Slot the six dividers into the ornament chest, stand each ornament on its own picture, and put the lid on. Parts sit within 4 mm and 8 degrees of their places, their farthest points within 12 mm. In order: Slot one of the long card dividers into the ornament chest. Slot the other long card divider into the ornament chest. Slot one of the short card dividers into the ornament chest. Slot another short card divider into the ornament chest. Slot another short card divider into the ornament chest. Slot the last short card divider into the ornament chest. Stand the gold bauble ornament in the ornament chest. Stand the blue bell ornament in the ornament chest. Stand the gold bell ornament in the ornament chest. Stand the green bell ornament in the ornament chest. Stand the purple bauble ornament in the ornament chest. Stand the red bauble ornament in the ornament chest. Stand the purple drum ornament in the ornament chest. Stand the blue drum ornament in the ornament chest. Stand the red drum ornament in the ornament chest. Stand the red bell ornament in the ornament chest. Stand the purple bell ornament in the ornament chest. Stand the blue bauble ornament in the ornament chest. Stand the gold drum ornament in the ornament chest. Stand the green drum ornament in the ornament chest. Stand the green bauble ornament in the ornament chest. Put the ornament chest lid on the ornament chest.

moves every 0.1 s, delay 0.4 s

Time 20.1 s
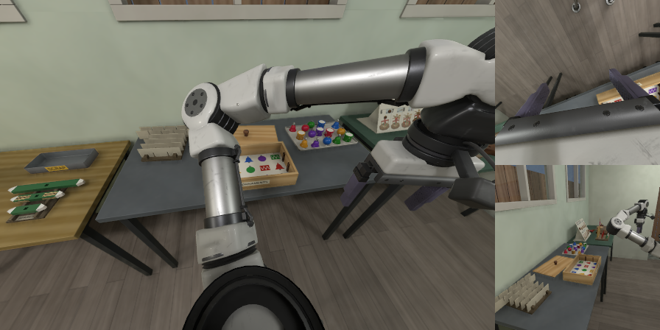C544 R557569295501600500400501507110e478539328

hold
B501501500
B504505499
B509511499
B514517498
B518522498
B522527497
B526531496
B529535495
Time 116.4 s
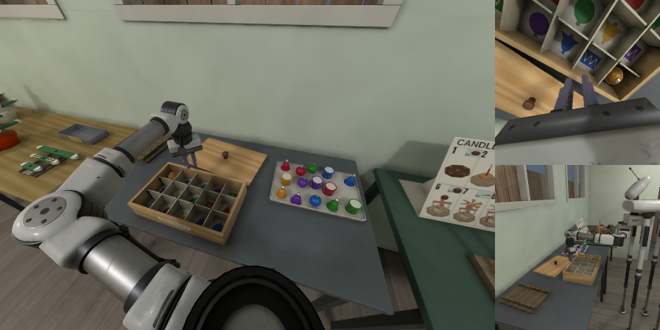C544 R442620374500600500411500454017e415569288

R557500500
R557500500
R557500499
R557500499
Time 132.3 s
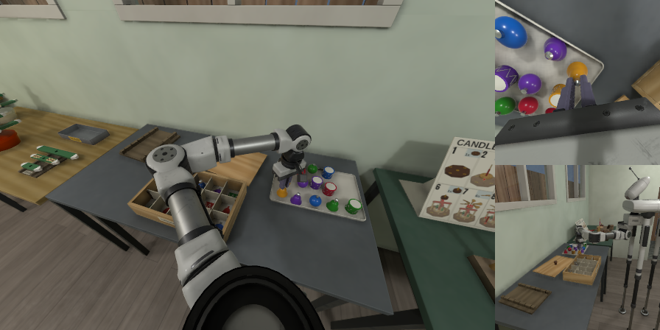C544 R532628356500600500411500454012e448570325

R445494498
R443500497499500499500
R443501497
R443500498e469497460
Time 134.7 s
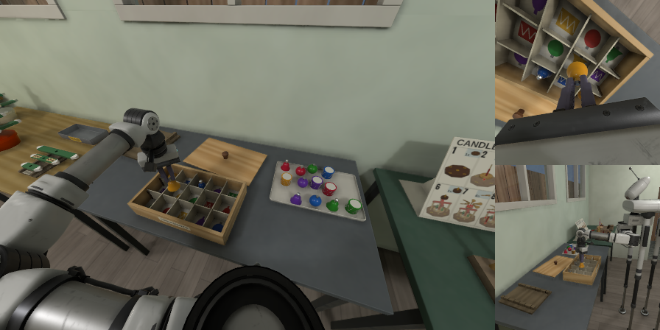C544 R425615352500600500411500455012e408567264

R500519502
R500529501499500500500
R500533500
R501529500
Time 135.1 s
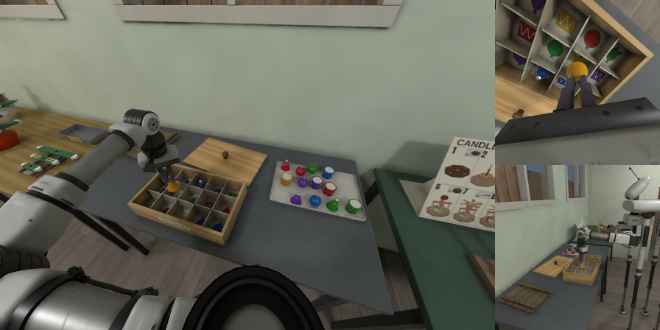C544 R425615352500600500411500454012e408567264

R500520500
R500511500
R500506500
hold
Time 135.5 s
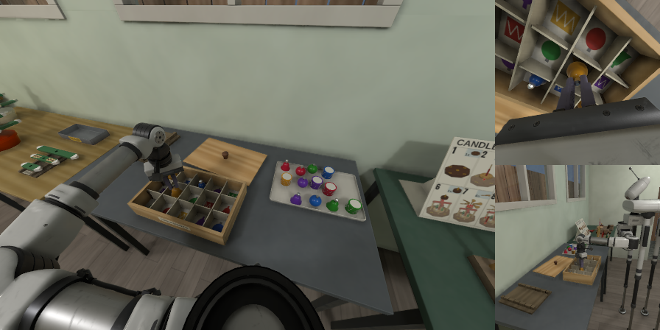C544 R425628352500600499411500454012e408572264

R500501500
hold
hold
R500500500500500500508
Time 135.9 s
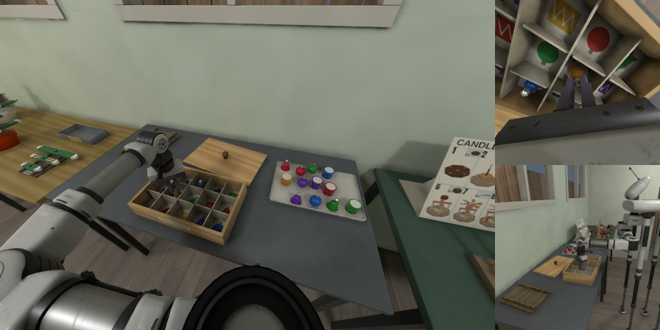C544 R425632353500600500411500454012e407575264

hold
hold
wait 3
R500497500
R500492500
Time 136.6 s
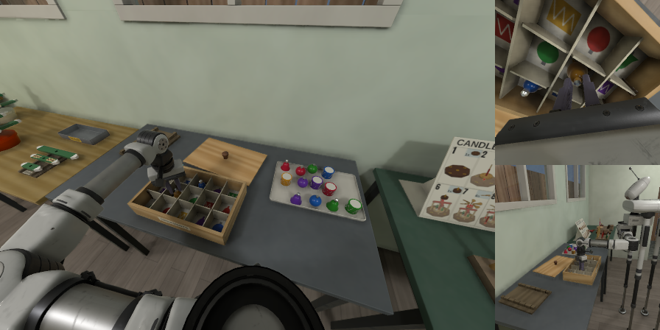C544 R425632352500600500411500454020e407575264

R500486500
R500480500
R506477500
R517477499
R531482498
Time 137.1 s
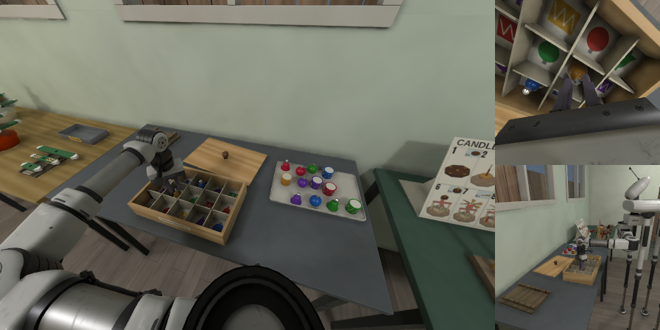C544 R425630352500600500411500454020e407574264

R544491497
R552498496
R555500496
R556500497
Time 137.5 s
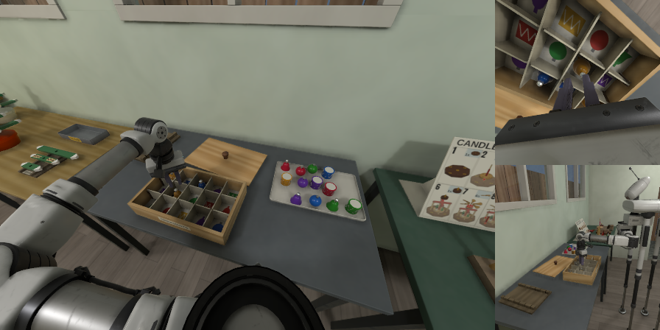C544 R430621352500600500411500454020e408570265

R556500497
R555500496
R555500496
R555500496501500500503
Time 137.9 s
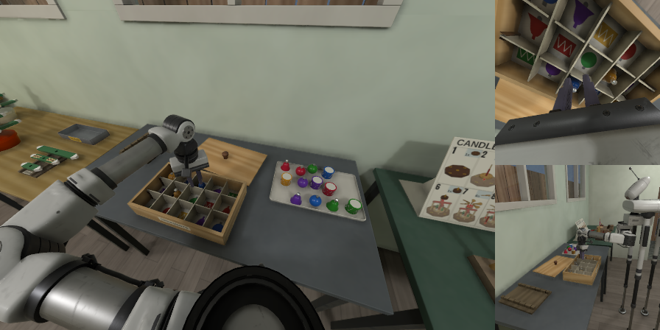C544 R452619350500600500411500454020e409567270

R555500497
R555500496
R555500496
R555500496
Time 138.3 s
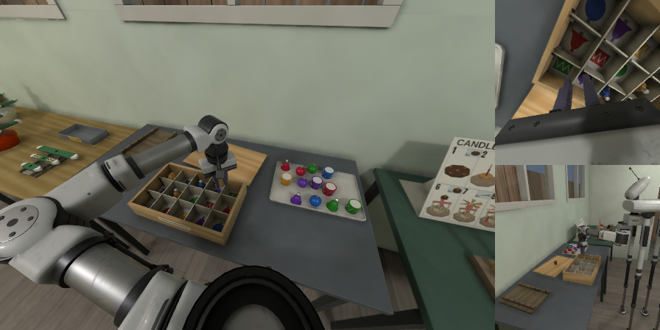C544 R475619349500600500411499454020e413565281

R555500496
R555500496
R555500497
R555500497
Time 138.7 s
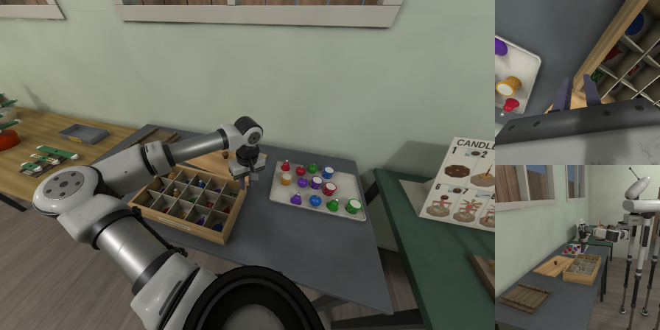C544 R498619347499600500411499454023e421563296

R555500497
R555500496
R555500496
R555500496
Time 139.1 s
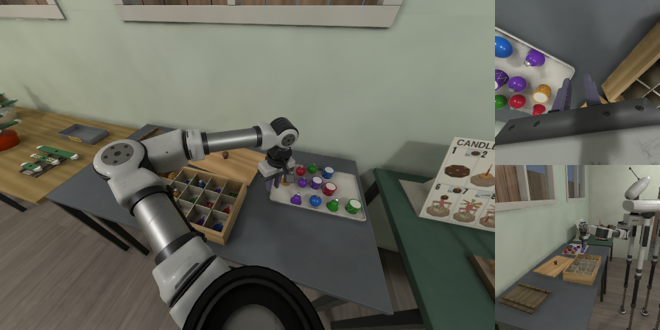C544 R521620345499600500411499454023e435560313

R555500496
R555500496
R556501496
R553504496501500499503
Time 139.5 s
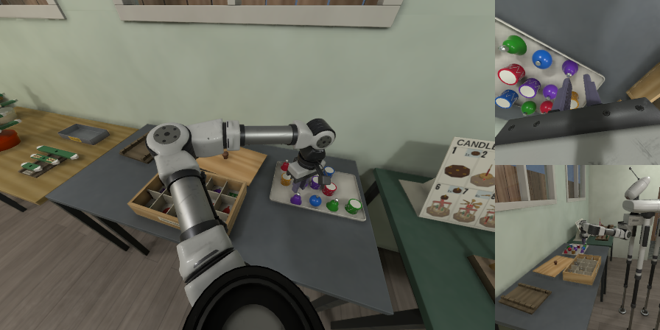C544 R545619343500600499411499454023e453558326

R548510497
R536513498
R520514499
R508511499
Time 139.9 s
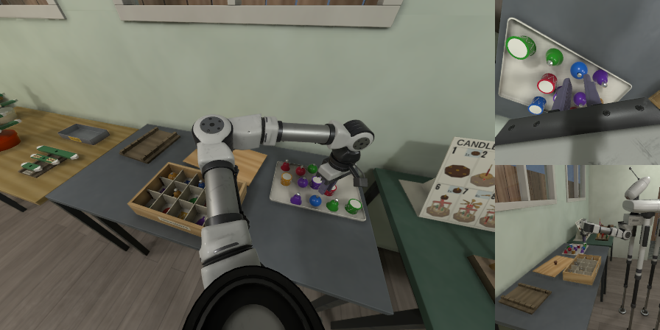C544 R568620341500600499411499454023e475558335

R502507500
R500504500
hold
hold
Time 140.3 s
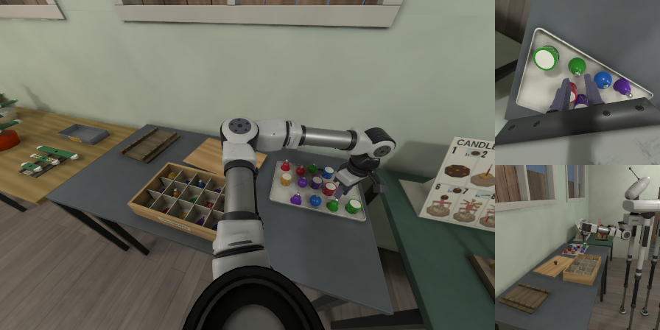C544 R581625340500600500411500454026e490561338

hold
R499507501500501500497
R499514501
R499516501
R500512500
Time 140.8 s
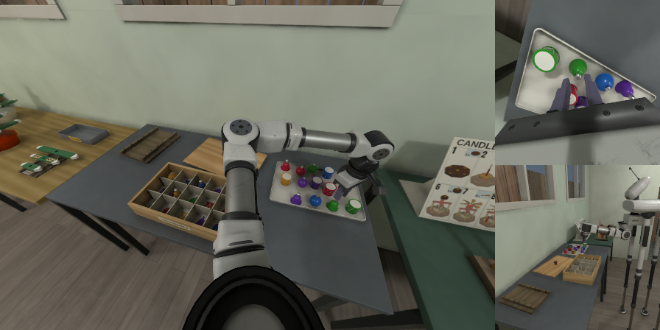C544 R581626340500600500411500454026e491562338

R500508500
R500505500
hold
R500500500500500500497
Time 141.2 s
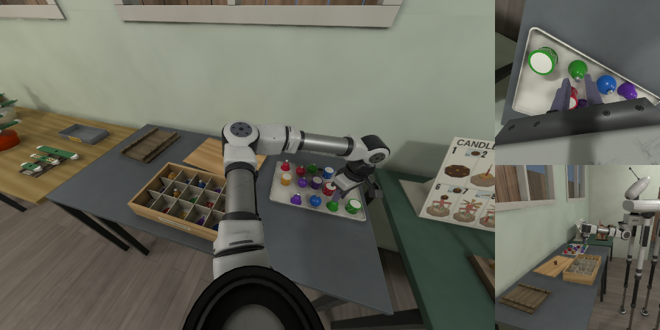C544 R581631341500600500411500455026e490564338

hold
R500500500500500500497
hold
R500500500500500500497
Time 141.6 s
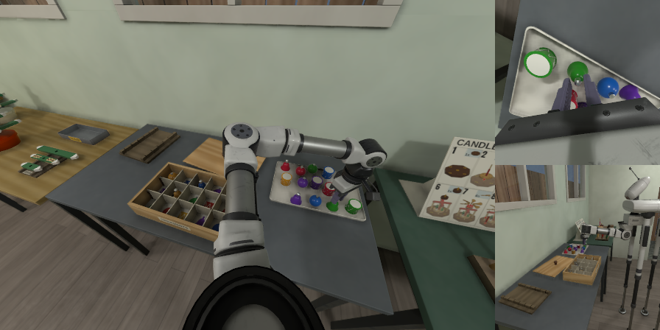C544 R581633341500600500411500455023e491565339

hold
R500500500500500500497
hold
R500500500500500500497
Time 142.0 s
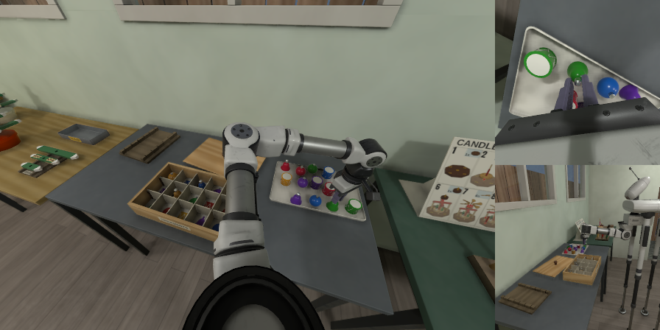C544 R581633341500600500411500455017e491565339

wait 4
R500491500
R500479500
R500463500
R496454500
R482457500
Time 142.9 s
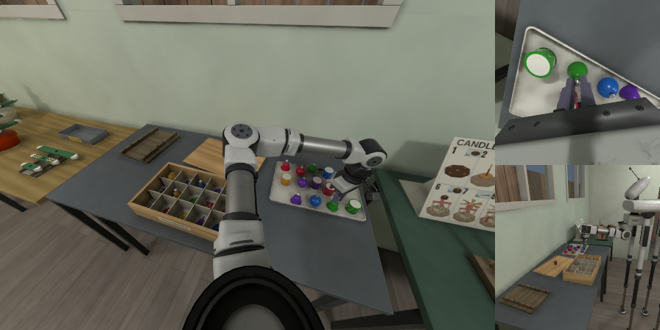C544 R581633341500600500411500455012e491565339

R465467500
R452482500
R446494500
R443500500
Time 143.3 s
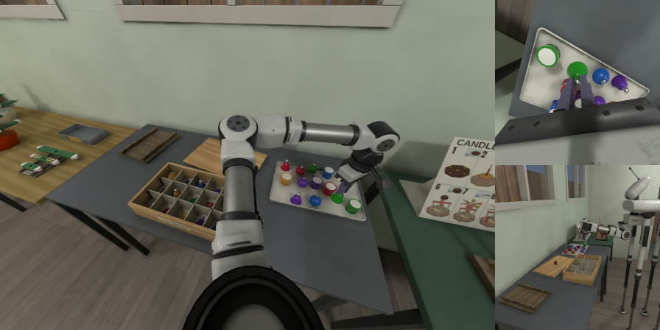C544 R579617341500600500411500455012e489558337

R443500500
R443500500
R443500500499499501500
R443500499
